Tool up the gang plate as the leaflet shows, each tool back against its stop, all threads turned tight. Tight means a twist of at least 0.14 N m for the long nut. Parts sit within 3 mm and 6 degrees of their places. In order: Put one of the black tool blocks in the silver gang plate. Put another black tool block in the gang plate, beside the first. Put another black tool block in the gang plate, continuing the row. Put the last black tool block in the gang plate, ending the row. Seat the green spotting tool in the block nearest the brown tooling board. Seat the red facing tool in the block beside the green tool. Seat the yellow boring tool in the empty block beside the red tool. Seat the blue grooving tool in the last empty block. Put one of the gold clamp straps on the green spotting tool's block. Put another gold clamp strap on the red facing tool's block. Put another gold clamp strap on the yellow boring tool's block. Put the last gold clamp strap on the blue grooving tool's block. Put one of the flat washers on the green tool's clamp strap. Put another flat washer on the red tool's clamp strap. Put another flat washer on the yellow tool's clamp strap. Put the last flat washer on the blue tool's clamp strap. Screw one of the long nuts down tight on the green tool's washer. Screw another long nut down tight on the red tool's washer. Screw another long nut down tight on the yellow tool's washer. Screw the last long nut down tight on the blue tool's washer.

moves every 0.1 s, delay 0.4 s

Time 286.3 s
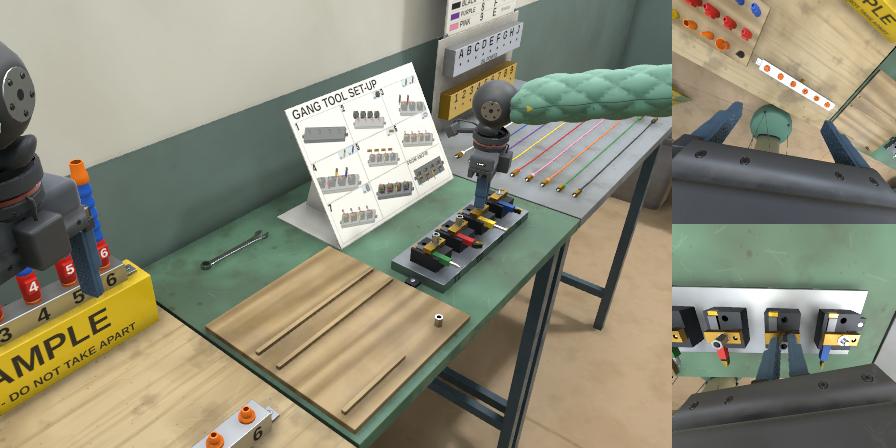C532 R575656518500600500554500584012e682571456 L436591349500600500539500592110e437554223

R501498498500557500500
R501498498500556500500e494508505
R501498498500556500500
R501498498500557500500
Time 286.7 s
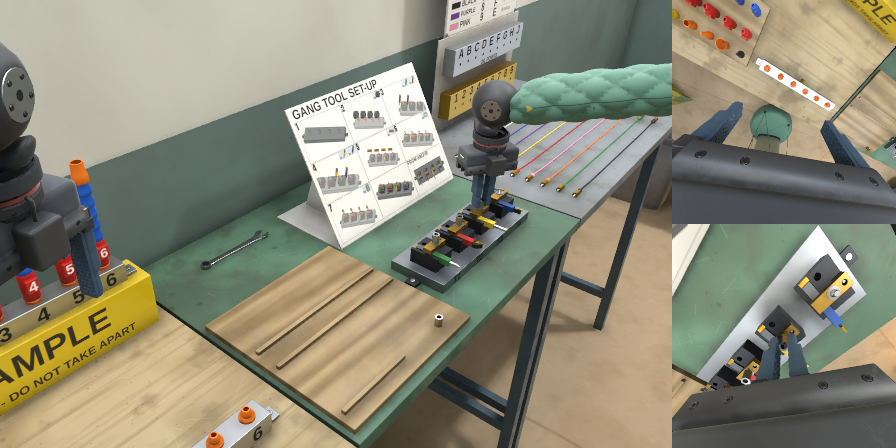C532 R575656518500600500598500517012e682570456 L436591349500600500539500592110e437554223

R501498498500556500500
R501498498500556500510
R501498498500542500500
R501498498500520500500
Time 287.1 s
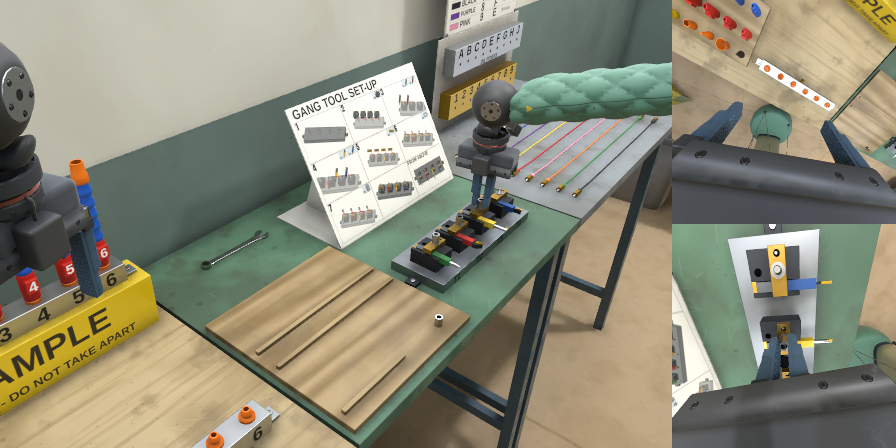C532 R575656518500600500579500438012e682570456 L436591349500600500539500592110e437554223

hold
hold
R500498500500500500500
hold
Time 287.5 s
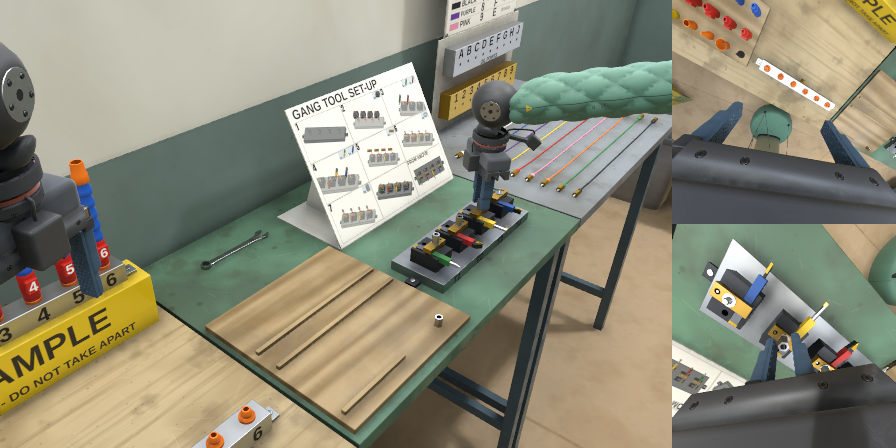C532 R575656518500600500515500401022e681568456 L436591349500600500539500592110e437554223

hold
R501498498500496500500
R501498498500477500500e496510504
R501498499500456500500
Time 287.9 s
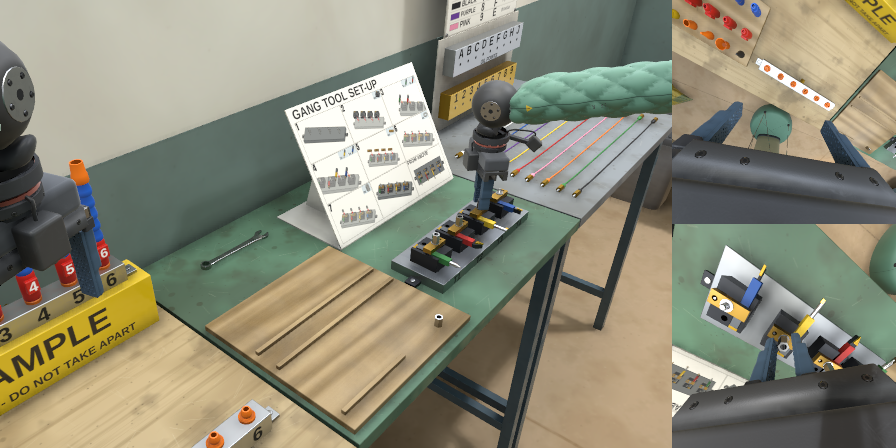C532 R575656518500600500511500401022e681568456 L436591349500600500539500592110e437554224

R500498499500445500500
R500498499500443500500
R500498498500444500500e496509504
R501497498500444501500
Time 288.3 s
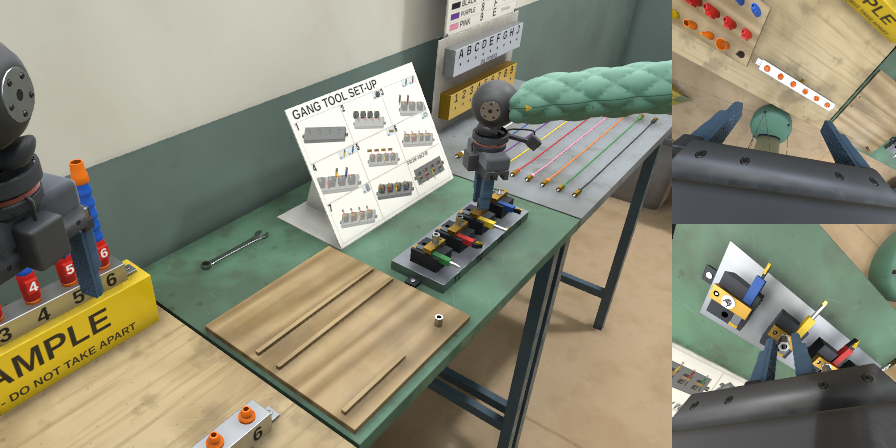C532 R575656518500600500524500403022e681569456 L436591349500600500539500592110e437554223

R501498499500444501500
R501498499500444500500
R500498499500443500500e494509505
R500498499500444500500
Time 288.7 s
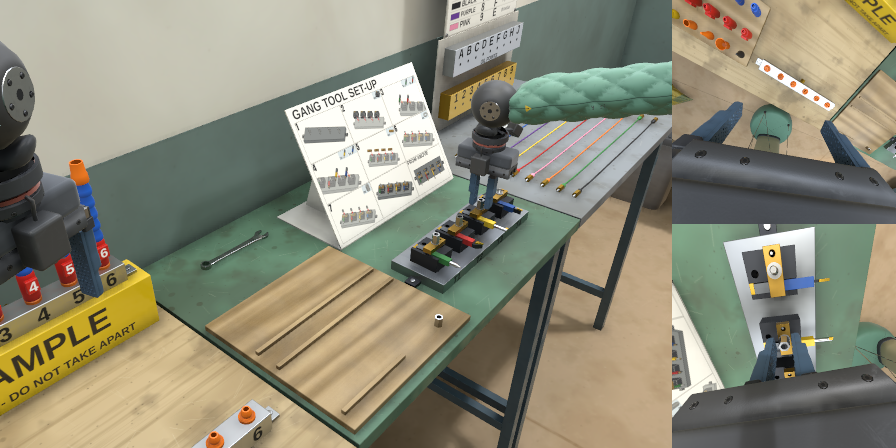C532 R575656518500600500588500452022e682570456 L436591349500600500539500592110e437554224

R501498499500443500500
R501498498501443500500e496510504
R501498498500443501500
R500498498500443501500
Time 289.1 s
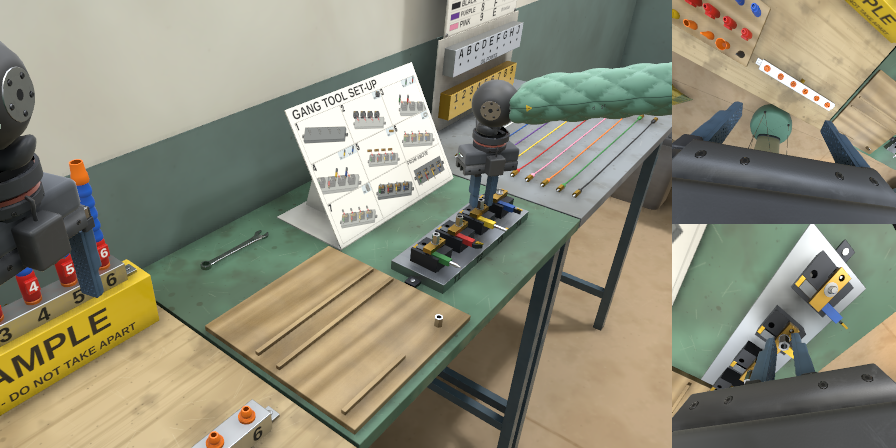C532 R575656518500600500595500531022e682570456 L436591349500600500539500592110e437554223

R501498499500444500500
R500498499500443500500
R500498499500443500500
R501498499500443500500e496510504
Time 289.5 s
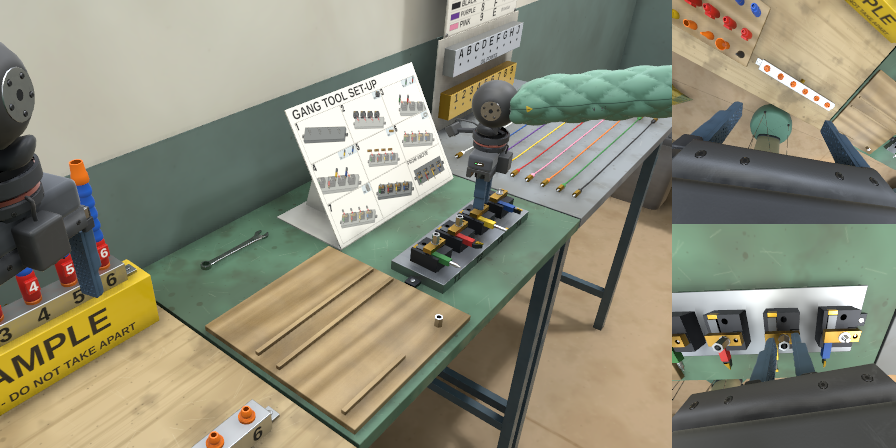C532 R575656518500600500540500592022e682571456 L436591349500600500539500592110e437554224

R501498498500443500500
R500498498500443500500
R501498499500443500500
R501498499500444500500
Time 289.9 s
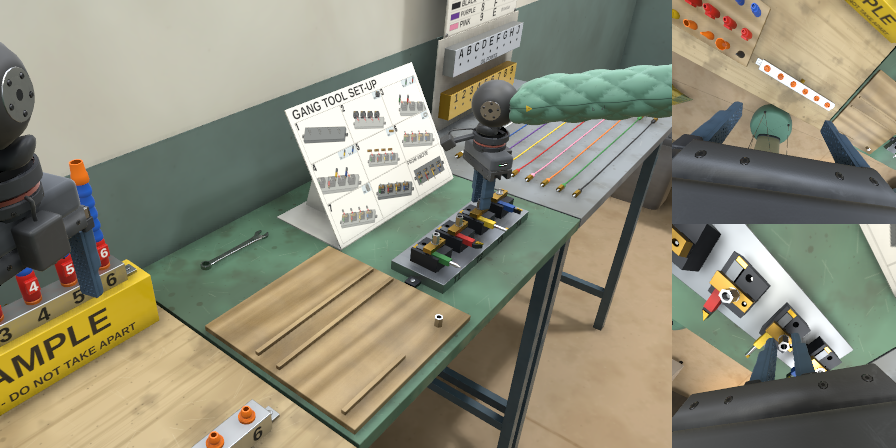C532 R575656518500600500460500592022e682571456 L436591349500600500539500592110e437554223

R501498499500445500500
R500498499500444500500e495508504
R500498499500443500500
R500498499500448500478
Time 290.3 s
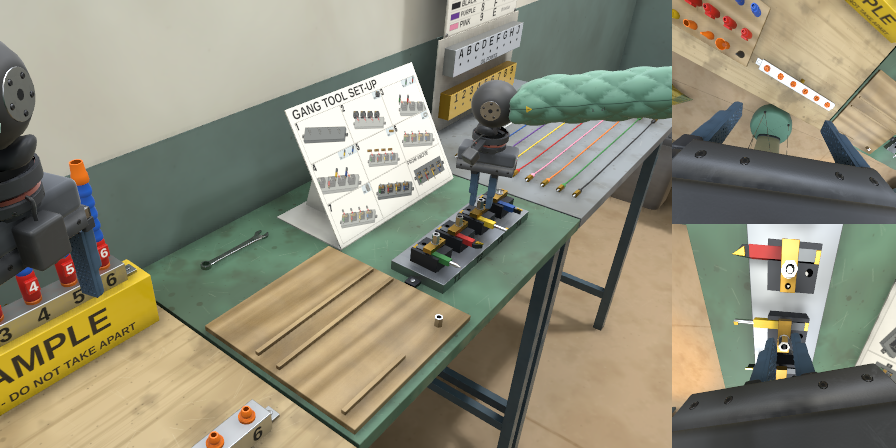C532 R575656518500600500405500531022e682572456 L436591349500600500539500592110e437554223

R501498498500467500500
hold
R501497499500498500500
hold
